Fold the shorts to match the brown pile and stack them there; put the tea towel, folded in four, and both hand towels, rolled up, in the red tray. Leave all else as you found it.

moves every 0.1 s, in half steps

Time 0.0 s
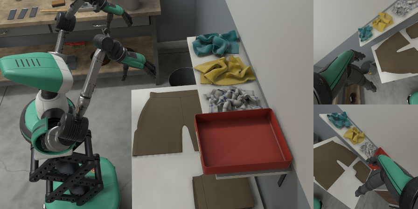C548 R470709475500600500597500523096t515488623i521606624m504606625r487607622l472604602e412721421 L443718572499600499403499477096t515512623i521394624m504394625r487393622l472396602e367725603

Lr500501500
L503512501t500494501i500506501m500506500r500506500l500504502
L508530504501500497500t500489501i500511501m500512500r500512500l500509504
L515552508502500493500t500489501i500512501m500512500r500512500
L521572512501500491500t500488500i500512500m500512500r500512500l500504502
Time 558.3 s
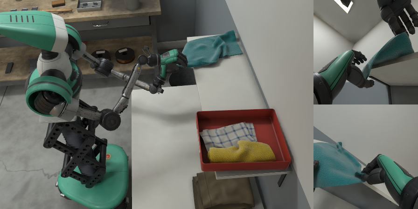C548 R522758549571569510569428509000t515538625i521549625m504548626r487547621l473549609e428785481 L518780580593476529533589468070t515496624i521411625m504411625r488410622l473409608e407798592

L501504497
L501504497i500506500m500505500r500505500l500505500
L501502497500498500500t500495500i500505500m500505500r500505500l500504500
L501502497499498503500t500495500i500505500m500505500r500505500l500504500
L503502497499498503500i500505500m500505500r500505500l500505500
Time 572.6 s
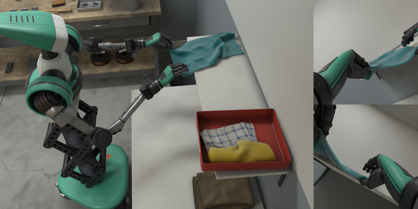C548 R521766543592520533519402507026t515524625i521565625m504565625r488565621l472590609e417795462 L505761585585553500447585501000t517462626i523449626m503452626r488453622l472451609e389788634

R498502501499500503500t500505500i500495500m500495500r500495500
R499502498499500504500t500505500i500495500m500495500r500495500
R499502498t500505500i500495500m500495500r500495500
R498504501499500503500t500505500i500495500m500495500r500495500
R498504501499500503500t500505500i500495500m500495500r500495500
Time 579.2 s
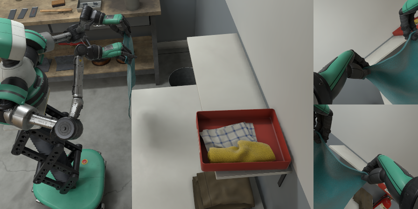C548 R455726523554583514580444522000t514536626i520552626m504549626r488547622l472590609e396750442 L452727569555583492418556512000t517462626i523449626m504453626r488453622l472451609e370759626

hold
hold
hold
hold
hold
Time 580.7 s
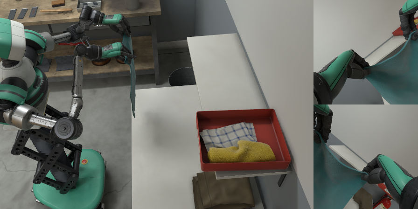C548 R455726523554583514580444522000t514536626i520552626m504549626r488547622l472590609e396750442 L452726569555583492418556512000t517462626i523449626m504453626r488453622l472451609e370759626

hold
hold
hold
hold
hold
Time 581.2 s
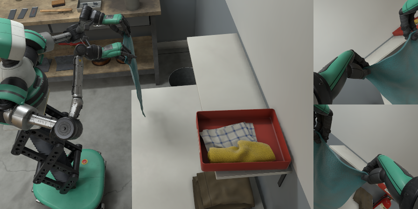C548 R455726523554583514580444522000t514536626i520552626m504549626r488547622l472590609e396750442 L452726569555583492418556512000t517462626i523449626m504453626r488453622l472451609e370759626

hold
hold
hold
hold
hold
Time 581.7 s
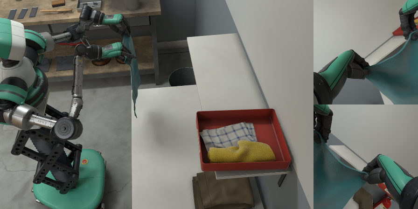C548 R455726523554583514580444522000t514536626i520552626m504549626r488547622l472590609e396750442 L452726569555583492418556512000t517462626i523449626m504453626r488453622l472451609e370759626

hold
hold
hold
hold
hold
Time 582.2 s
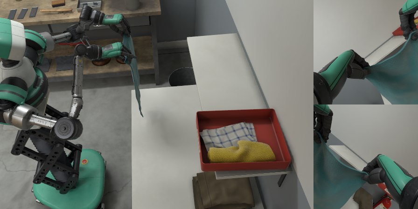C548 R455726523554583514580444522000t514536626i520552626m504549626r488547622l472590609e396750442 L452726569555583492418556512000t517462626i523449626m504453626r488453622l472451609e370759626

hold
hold
hold
hold
hold
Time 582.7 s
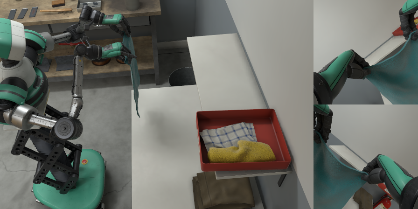C548 R455726523554583514580444522000t514536626i520552626m504549626r488547622l472590609e396750442 L452726569555583492418556512000t517462626i523449626m504453626r488453622l472451609e370759626

hold
hold
hold
hold
hold
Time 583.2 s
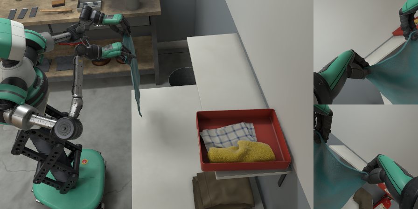C548 R455726523554583514580444522000t514536626i520552626m504549626r488547622l472590609e396750442 L452726569555583492418556512000t517462626i523449626m504453626r488453622l472451609e370759626

hold
hold
hold
hold
hold
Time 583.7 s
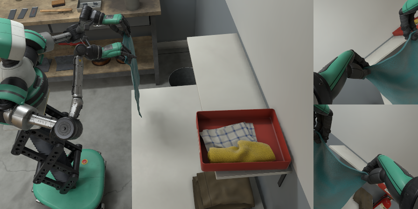C548 R455726523554583514580444522000t514536626i520552626m504549626r488547622l472590609e396750442 L452726569555583492418556512000t517462626i523449626m504453626r488453622l472451609e370759626

hold
hold
hold
hold
R489506493 L489506493
R480514484 L480514484
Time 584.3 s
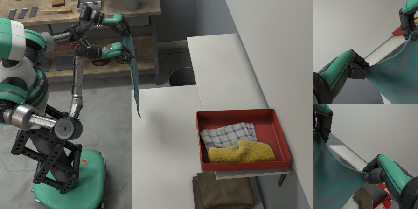C548 R455726523554583514580444522000t514536626i520552626m504549626r488547622l472590609e395750441 L452726569555583492418556512000t517462626i523449626m504453626r488453622l472451609e370759626

R468522475501500502500 L469522477501500502500
R462528469499500503500 L463528470
R459534467499500503500 L459534467501500502500
R462536469 L462538469
R466538469499500503500 L467538471499500504500
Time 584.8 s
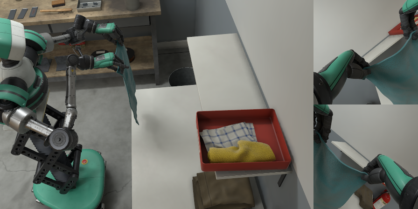C548 R445735514553583514581445522000t514536626i520552626m504549626r488547622l472590609e390756432 L442735560555583493417555512000t517462626i523449626m504453626r488453622l472451609e367763626

R470538472499500504500 L470538474
R473540475499500504500 L473540475
R475542477 L475542477501500504500
R477542476499500504500 L477544476
R479544475497500505500 L479544475501500504500
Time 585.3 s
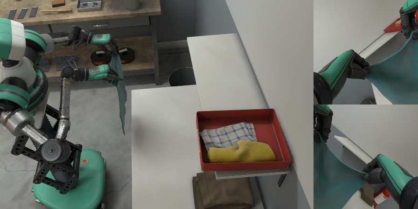C548 R438746507551585514582447522000t514536626i520552626m504549626r488547622l472590609e382762422 L435747554552585493416553512000t517462626i523449626m504453626r488453622l472451609e365768626

R482548477497500505500e465510465 L482546477500500506500
R482548479497500505500e465508465 L484548478500500506500
R485550480498500507500e466506469 L485550480501500504500
R486552484 L488552483502500506500
R490550489499500504500 L492550488
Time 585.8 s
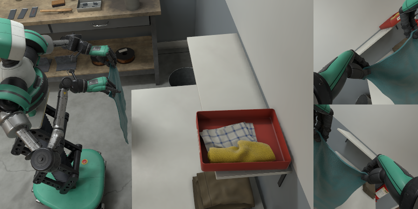C548 R433759502547587513584451523000t514536626i520552626m504549626r488547622l472590609e373765413 L430760548548587493413548512000t517462626i523449626m504453626r488453622l472451609e363774624

R495550491499500504500 L495550491499500504500
R499550496497500505500 L498550494502500506500e485510505
R501548497497500505500 L501548497502500506500
R501548497499500504500 L502548499
R501550497499500504500 L502550499499500504500
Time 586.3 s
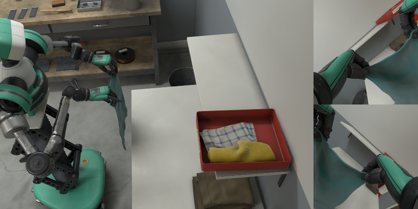C548 R433773500543589512586455523000t514536626i520552626m504549626r488547622l472590609e367768410 L430774547544589494411545513000t517462626i523449626m504453626r488453622l472451609e358777625

R502550499499500504500 L502550499499500504500
R504552501499500504500 L504550499501500504500
R508554499497500505500 L508554499501500504500
R511556501497500505500 L513556500502500506500
R520558502499500504500 L520558502500500506500
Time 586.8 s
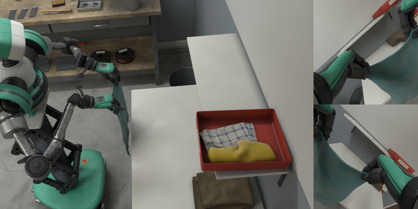C548 R434787500539591510588459524000t514536626i520552626m504549626r488547622l472590609e364772410 L431788547540591495410541513000t517462626i523449626m504453626r488453622l472451609e354781625

R528558501499500504500 L528560501499500504500e497508497
R534560501497500505500e503516509 L534560501501500504500
R539562502499500504500e507514515 L539560502502500506500
R542560500499500504500 L543560502500500506500
R543560502499500504500 L545560502499500504500
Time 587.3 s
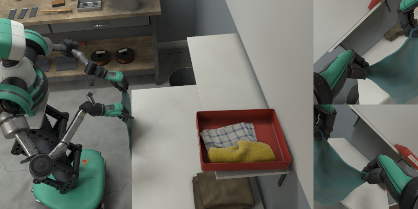C548 R444804501535593509590464524000t514536626i520552626m504549626r488547622l472590609e365777414 L441805547535593495407536513000t517462626i523449626m504453626r488453622l472451609e354784623

R545556502499500504500 L545556502501500504500
R545554502497500505500 L545554502501500504500
R545552502497500505500 L545552502499500504500
R545550502499500504500 L545550502500500506500
R545548502499500504500 L546548504502500506500
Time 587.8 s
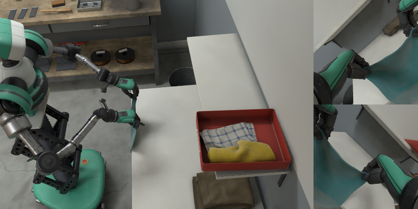C548 R456819502530595508592469525000t514536626i520552626m504549626r488547622l472590609e369781421 L453820548530595496406531513000t517462626i523449626m504453625r488453622l472451609e358787616

R547546501499500504500 L547546503502500506500
R549544502498500507500 L549544500499500504500
R552542504e529500537 L551542500499500504500
R554540503499502504500 L554542503500500506500
R556540502499502504500 L556540502502500506500
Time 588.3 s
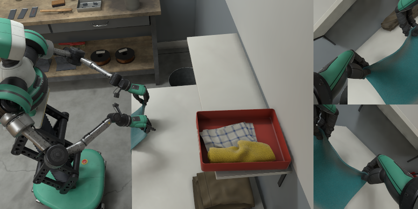C548 R469831502525597507593474525000t514536626i520552626m504549626r488547622l472590609e376783431 L466832549525597496404525513000t517462626i523449626m504453625r488453622l472451609e365788608

R558540502497500505500 L556540502502500506500
R558536502497500505500 L555536500499500504500
R547528501499500504500 L547528501499500504500
R532518502 L534520501
R517508501500500500500 L517508501
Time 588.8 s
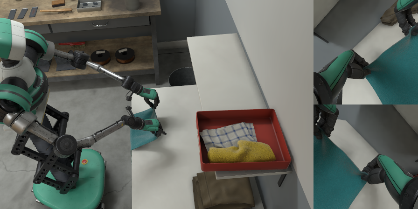C548 R482841503520598506594479526000t514536626i520552626m504549626r488547622l472590609e383782443 L479842550520598497403520514000t517462626i523449626m504453625r488453622l472451609e374785596

L504500501
hold
hold
hold
hold
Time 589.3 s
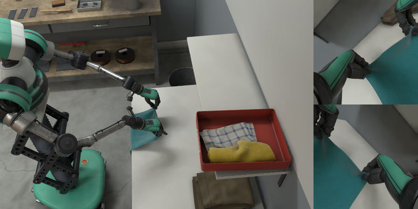C548 R483841503520598505594479525000t514536626i520552626m504549626r488547622l472590609e383782444 L480842550521598497403521513000t517462626i523449626m504453625r488453622l472451609e374785596

hold
R500498500
hold
B501500500
B505500500
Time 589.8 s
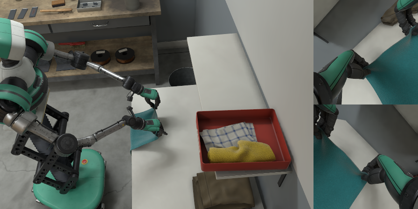C548 R483841503520598505594479525000t514536626i520552626m504549626r488547622l472590609e383782444 L480842550521598497403521513000t517462626i523449626m504453625r488453622l472451609e374785596

B510500500
B516500501
B521500501
B526500501
B529500501
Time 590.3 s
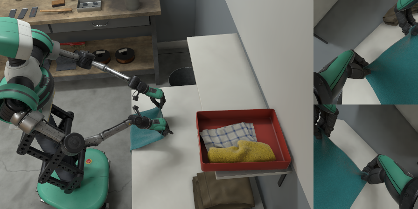C548 R492841504520598506594479526000t514536626i520552626m504549626r488547622l472590609e393782445 L489842551521598497403521513000t517462626i523449626m504453625r488453622l472451609e383785597

B533500501
B535500501
L502500499 B537500501
B539500501
B539500501
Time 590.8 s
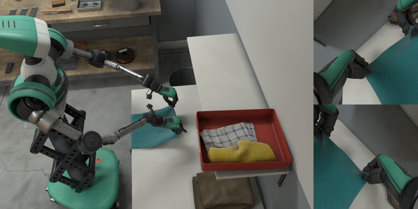C548 R512841506520598506594479526000t514536626i520552626m504549626r488547622l472590609e412782446 L508841553521598497403521513000t517462626i523449626m504453625r488453622l472451609e402785598

B538500501
B537500501
B536500501
B533500501
B529500501
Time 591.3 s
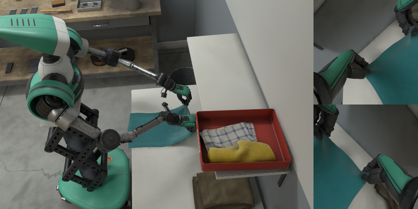C548 R531841508520598506594479526000t514536626i520552626m504549626r488547622l472590609e432782448 L528842554521598497403521512000t517462626i523449626m504453625r488453622l472451609e421785599

B525500501
B520500501
B515500501
B510500500
hold
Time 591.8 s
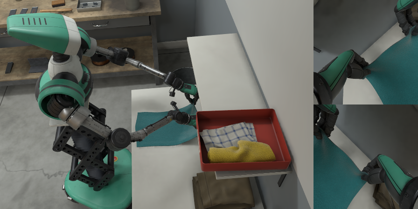C548 R541841509520598506594479527000t514536626i520552626m504549626r488547622l472590609e442782449 L538842556521598497403521512000t517462626i523449626m504453625r488453622l472451609e431785600

hold
hold
hold
hold
hold
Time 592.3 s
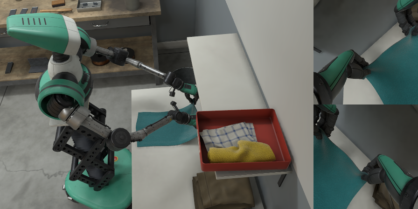C548 R541841509520598506594479527000t514536626i520552626m504549626r488547622l472590609e442782449 L538841556521598497403521512000t517462626i523449626m504453625r488453622l472451609e431785600

hold
L499498498e507486508
Le513474514
Le516470516
L500498500e515472514
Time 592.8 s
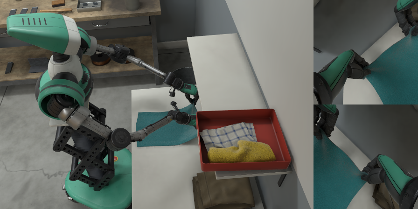C548 R541841509520598506594479527000t514536626i520552626m504549626r488547622l472590609e442782449 L538842555521598497403521512000t517462626i523449626m504453625r488453622l472451609e433781603

R500504500501500497500 L503502501499500498500e510482509
R502508499501500496500 L502508499498502494500e503496501
R501516497501500491500 L503516497499502492500e494510496
R501522497504502488500 L504522499500500487500e490520491
R501530496504502486500 L504526499499500484500
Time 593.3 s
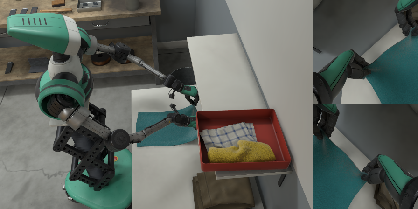C548 R542844509526596507593473526000t514536626i520552626m504549626r488547622l472590609e440785449 L539845555527596497404527513000t517462626i523449626m504453625r488453622l472451609e433781603

R501526497503500484500 L504524499497502484500
R499526498505500484500 L499526498497502484500
R497524499504500482500 L497524497498500482500
R493524498504500482500 L493524498498500482500
R491522499504500480500 L493524498499500479500
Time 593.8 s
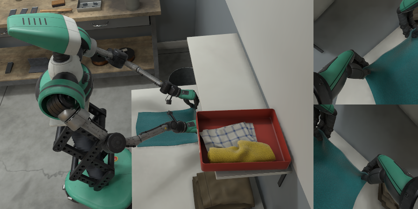C548 R542851508541591511588458524000t514536626i520552626m504549626r488547622l472590609e434793452 L539851555541591494410542513000t517462626i523449626m504453626r488453622l472451609e428789599

R491522499504500480500 L491522499499500479500
R491522499504500480500 L489522499499498479500e462540469
R489518499501500478500 L489520499499500479500e463538466
R488514502501500478500 L487520500500500481500e465532465
R490512501501500483500 L485518501501500483500e475524475
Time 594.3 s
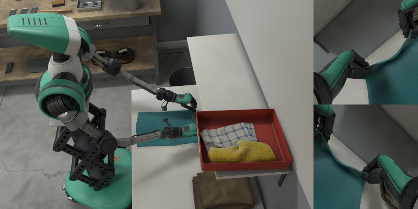C548 R541855508557581514578441522000t514537626i520553626m504550626r488547622l472590609e421804464 L538857554557582494419557513000t517462626i523449626m504453626r488453622l472451609e419799591

R487510500499500485500 L485512499501500485500e486512490
R482516498498500488500 L487512498502500487500
R478522497499500490500 L487510498502500487500
R480514496498500488500 L485508499502500487500
R478510497498500488500 L478510497502500489500
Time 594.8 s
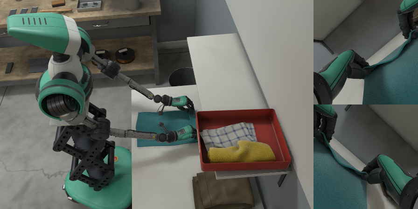C548 R537859507566574514571433523000t514537626i520553626m504550626r488547622l472590609e413806485 L534860554567574495427567514000t517462626i523449626m503453626r488453622l472451609e416801590

R480508496499500492500 L478508497501502491500
R484504497500500494500 L482504498500502494500
R491500499 L490502501
hold
hold
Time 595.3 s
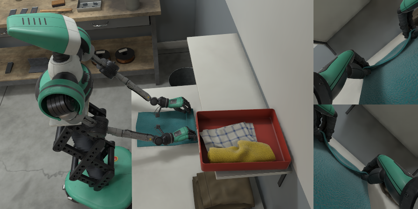C548 R533860507569571514567430523000t514537626i520553626m504550626r488547622l472590609e410807488 L530861554570571495430570514000t517462626i523449626m503453626r488453622l472451609e414802592

R500500500
L499500498
R500498500498502507500t503518493i500490496m500497497r499503500l500497501e494508481 L499500496503500508500t500483493i497508497m501502498r499496500l500497500
R501496497496504518500t502504497i501504500m500507499r499511501l500490502 L497498497505498520500t499497497i499495500m500490500r499487501l499492501
R502488499496504520500t501491499i500513500m500515500r499518500l501484501 L495496497504498524500t498510499i499486500m500484500r500482501l499480501
R498490501498502518500t501487499i500516499m501512500l502486499e521502375 L495494497501500521500t498515499i499484499m500482501r500483500l500481500
